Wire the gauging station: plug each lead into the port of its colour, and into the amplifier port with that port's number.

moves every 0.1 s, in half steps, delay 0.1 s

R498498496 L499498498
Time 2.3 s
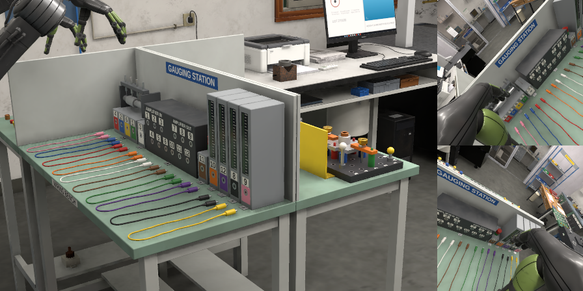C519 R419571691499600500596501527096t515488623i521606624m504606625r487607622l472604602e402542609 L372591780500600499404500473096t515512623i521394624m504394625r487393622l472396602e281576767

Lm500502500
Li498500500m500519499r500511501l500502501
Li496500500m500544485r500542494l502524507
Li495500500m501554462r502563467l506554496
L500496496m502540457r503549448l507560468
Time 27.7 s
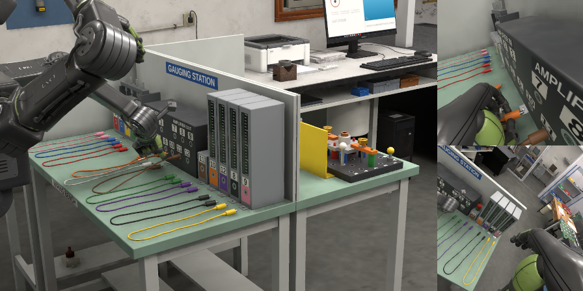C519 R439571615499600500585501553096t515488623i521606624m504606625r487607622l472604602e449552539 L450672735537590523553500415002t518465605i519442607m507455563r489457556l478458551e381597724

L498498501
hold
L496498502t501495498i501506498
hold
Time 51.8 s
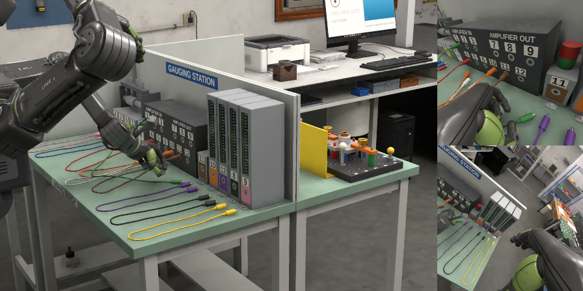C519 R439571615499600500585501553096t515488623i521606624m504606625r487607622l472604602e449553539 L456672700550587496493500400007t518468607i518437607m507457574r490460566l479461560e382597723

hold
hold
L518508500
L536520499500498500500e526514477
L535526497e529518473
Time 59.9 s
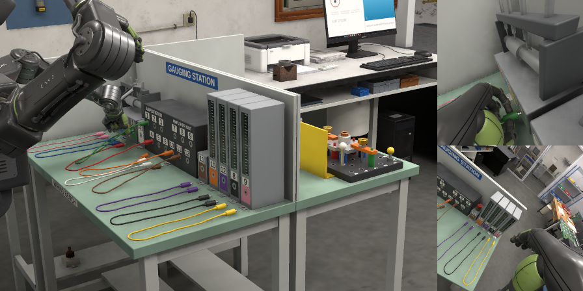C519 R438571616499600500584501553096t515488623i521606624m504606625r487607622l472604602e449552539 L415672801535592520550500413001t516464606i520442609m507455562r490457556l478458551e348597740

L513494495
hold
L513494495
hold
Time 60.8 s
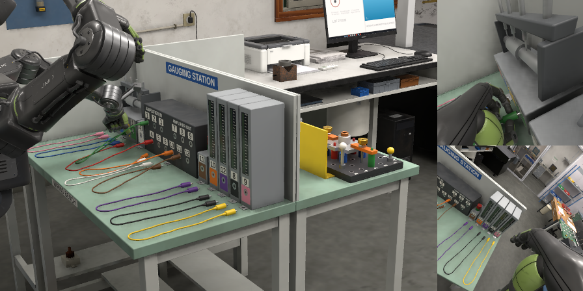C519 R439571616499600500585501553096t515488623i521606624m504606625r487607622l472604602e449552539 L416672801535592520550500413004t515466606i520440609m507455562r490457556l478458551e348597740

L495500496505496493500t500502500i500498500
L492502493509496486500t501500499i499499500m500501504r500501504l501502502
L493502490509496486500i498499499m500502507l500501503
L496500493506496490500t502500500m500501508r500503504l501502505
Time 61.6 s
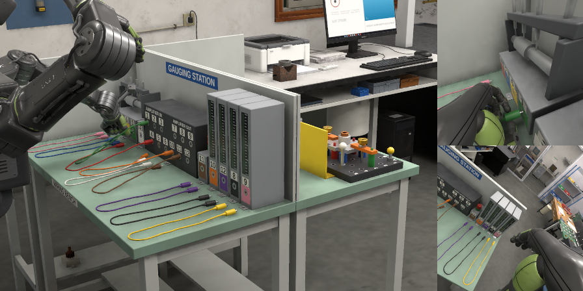C519 R438571616499600500585501553096t515488623i521606624m504606625r487607622l472604602e449552539 L415673800542587527553500415007t517469607i518437608m506457573r490460564l478460556e345598740

Lr500500502
Ll500500502
hold
L498496496
Ll501501501
L499496498
hold
Lt500495500i500505500
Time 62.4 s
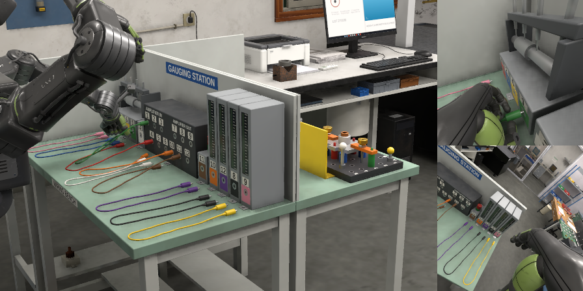C519 R438571616499600500585501553096t515488623i521606624m504606625r487607622l472604602e449552539 L414673800542587527553500415007t517469607i518437608m506457574r490460566l479461560e344598740

L499498498
L500500500i501505500
Lt500501499i500502499
Lt501495496i501506496m500500498r500500498l500499498
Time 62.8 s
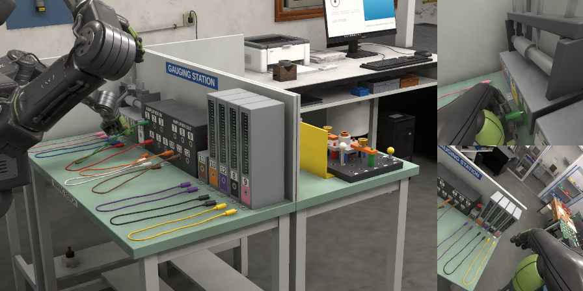C519 R438571616499600500585501553096t515488623i521606624m504606625r487607622l472604602e449552539 L414673800542587526553500415003t517466607i518440609m507457574r490460566l479461560e345598740

Lt502490494i502510494m500500497r500500497l500500497
Lt502488494i502511494m500500497
Lt501488494i502512494m500500497r500500497l501500497
Lm500500497r500500497
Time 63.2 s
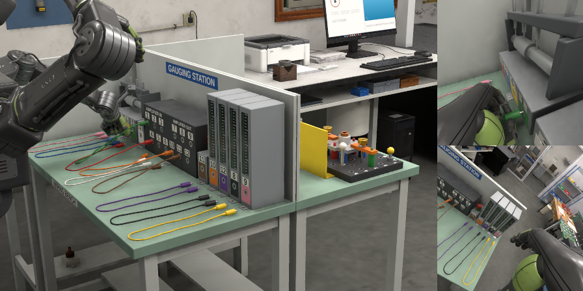C519 R438571616499600500585501553096t515488623i521606624m504606625r487607622l472604602e449552539 L415674800542587526553500415001t518465605i518442607m507456571r490460564l479461557e345598740

Lm500500497r500500497l501499498
Lt502488494m500500497r500500497l500500498
Lt502486493i503513493m500500497l500500498
L504492498t503482490i504517490m500500497r500500497l500500498
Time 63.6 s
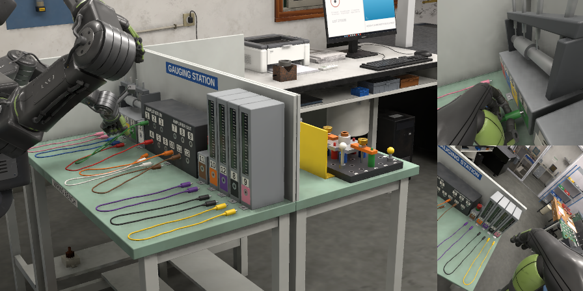C519 R438571616499600500585501553096t515488623i521606624m504606625r487607622l472604602e449552539 L414673800542587526553500415001t517465606i518442607m507456567r491460560l479460554e345598740

L507486496t503482489i504517489m500500497l500499498
L512486496t503481488i504518488m500499498r499499498
L514490497l500499499
L517492498495502496500
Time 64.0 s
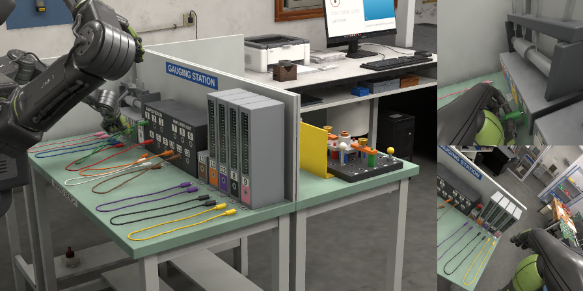C519 R438571616499600500584501554096t515488623i521606624m504606625r487607622l472604602e449552539 L415672800542587527554500416001t517464606i518442608m507456563r490460557l479459552e345597740

L520492499488502490500r500498499l500499499
L521492500487502489500
L523492501490502490500
L526490502502502499500
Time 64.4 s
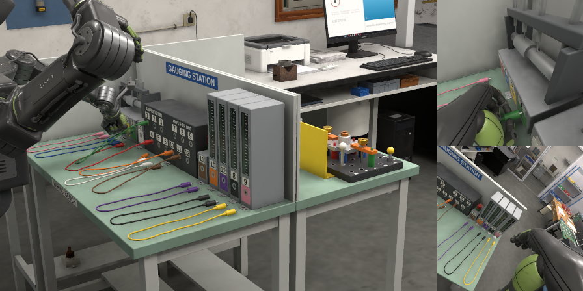C519 R438571616499600500584501554096t515488623i521606624m504606625r487607622l472604602e449552539 L416673800546586520554491416000t516464605i518442608m507455563r490458556l478458551e345598740

L529490503515502508500
L528490501523502513500
L527492499523502513500
L521492498519504510500
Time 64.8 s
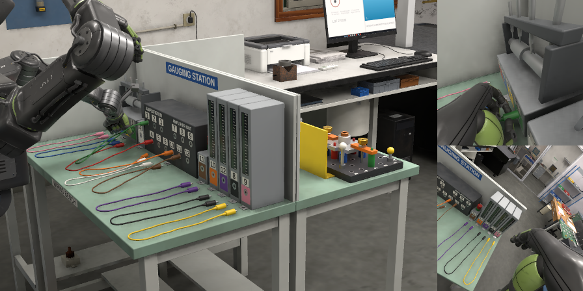C519 R438571616499600500584501553096t515488623i521606624m504606625r487607622l472604602e449552539 L417672801540587529554503416000t515464605i518441608m507455563r490458556l478458551e348598739

L521492498512504505500
L520492499501502497500
L520492499492504493500
L520492499486504491500
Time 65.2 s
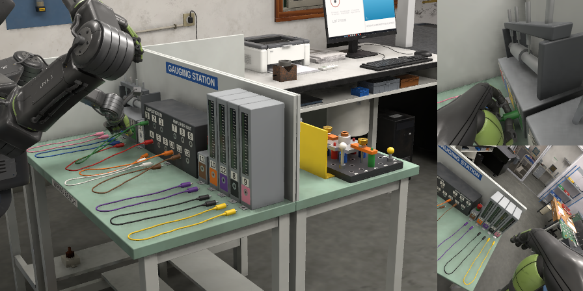C519 R438571616499600500584501553096t515488623i521606624m504606625r487607622l472604602e449552539 L417672801537586534554510417000t515464605i518441608m507455563r490458556l478458551e350599739

L520492499486504491500
hold
L520492499498502496500
hold
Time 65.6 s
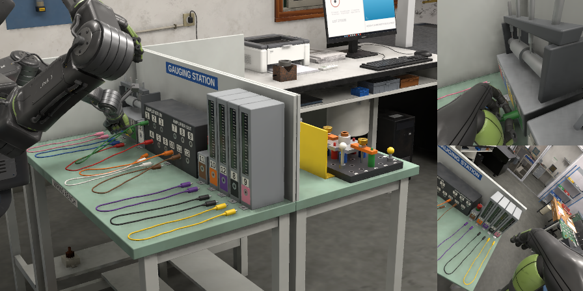C519 R438571616499600500585501553096t515488623i521606624m504606625r487607622l472604602e449552539 L417672801541587527554501416000t515464605i518441608m507455563r490458556l478458551e348598740

hold
L511494499t503490495i503512494
L502496499500500500500t500499500i500502500
L502496499t499502500i499498500
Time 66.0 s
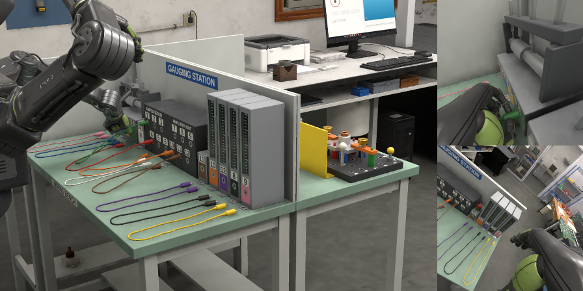C519 R438571616499600500585501553096t515488623i521606624m504606625r487607622l472604602e449552539 L417672801542587528554501416001t516464605i520441609m507455563r490458556l478458551e348598740

L501494497t500504500i498496499
L487482489t500503500i499497499
L474466477500502500500t500501500
L471454454m500501502r500501502l500501501e448464505
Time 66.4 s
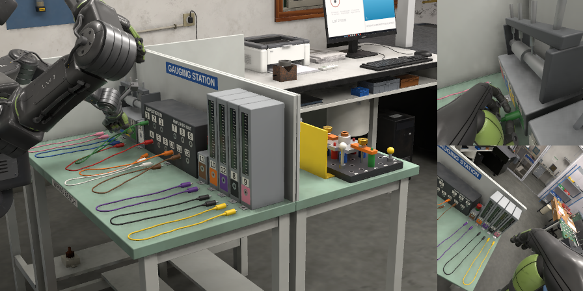C519 R439571616499600500585501553096t515488623i521606624m504606625r487607622l472604602e449552539 L416670800541587528554501416007t515468605i518437608m507455563r490458556l478458551e346597740

L477446431499504498500t502500501m500501506r500501504l500501503
L488446414t502501501l500502506
L497452409500504500500m500500506r500501506
L503468417500504500500t501501500m500500505l500500502
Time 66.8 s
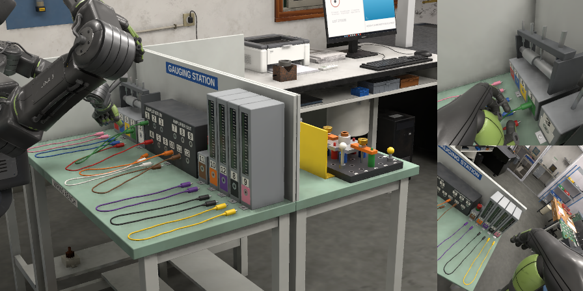C519 R438571616499600500585501553096t515488623i521606624m504606625r487607622l472604602e449552539 L411659785543586527552500415006t517468606i518437608m507457569r490459560l478460555e335590741

L501486434500504500500m500500504r500501505l501500502
L500496462r500500502
Lm500500502r500500502
Ll500500502
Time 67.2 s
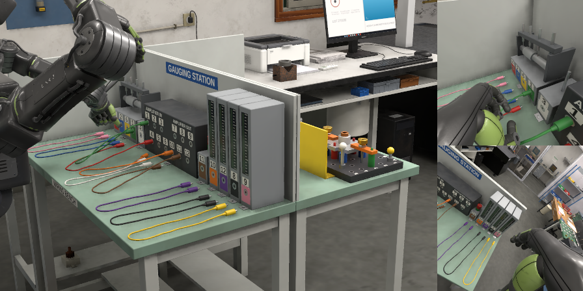C519 R439571616499600500585501553096t515488623i521606624m504606625r487607622l472604602e449552539 L411656774543586526550501414007t517468606i518437608m507457573r490460565l479461558e333589741

L499498498
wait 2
B500497500
B500490500
B500480500
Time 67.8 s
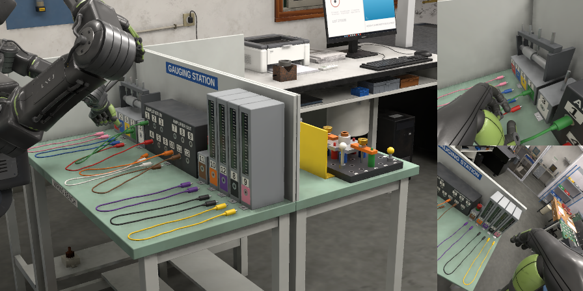C519 R438571616499600500585501553096t515488623i521606624m504606625r487607622l472604602e449552539 L412656774543586526550500414007t517468606i518437608m507457574r490460566l479461559e333589741

B499468499
B499458499
B499450499
B499444499
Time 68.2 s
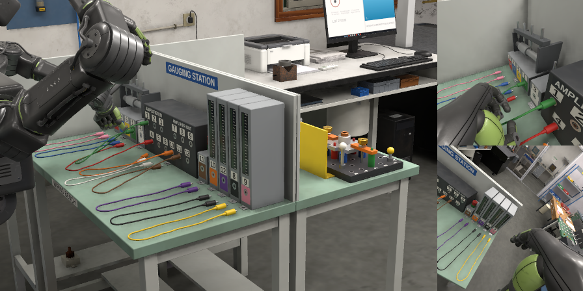C519 R445571605499600500585501553096t515488623i521606624m504606625r487607622l472604602e455553527 L418656763543586525550500413007t517468606i518437608m507457574r490460566l479461559e340589730

B499439499
B499437499
B499436499
B499437499
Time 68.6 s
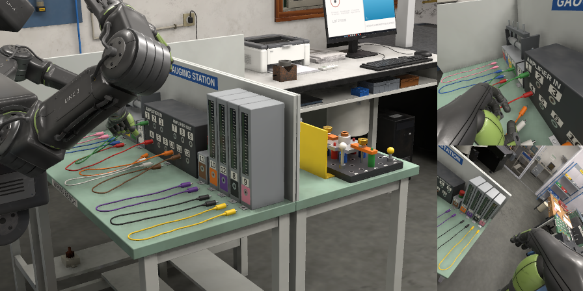C519 R458571583499600500585501553096t515488623i521606624m504606625r487607622l472604602e469552506 L432656741543586525550501413007t517468606i518437608m507457574r490460566l479461559e353589708

B500441499
B500446499
B499453500
B499461500
